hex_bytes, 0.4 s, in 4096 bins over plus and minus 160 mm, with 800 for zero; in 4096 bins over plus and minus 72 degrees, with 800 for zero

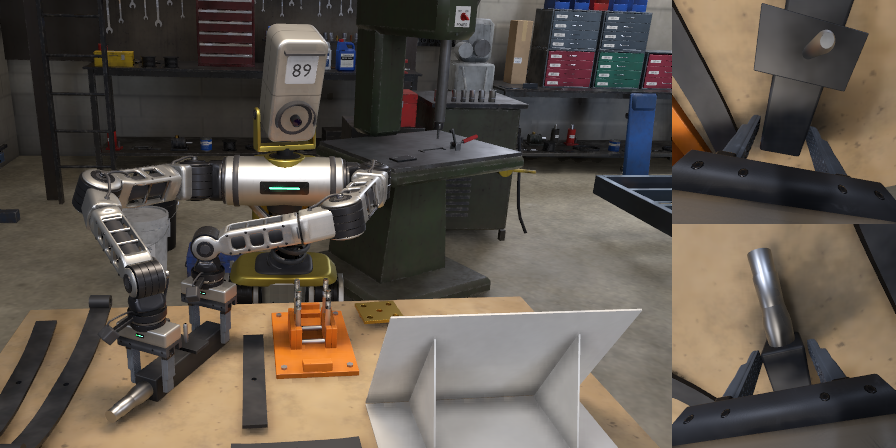R -325 686 1035, 0 100 0, -92 0 39, 64. L -250 686 1221, 0 100 0, -92 0 39, 64. Base. Camera 720, 1 33 94, 100 -3 0

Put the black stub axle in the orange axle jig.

7FC802819800800800C918017FA81A800800800C89800800800
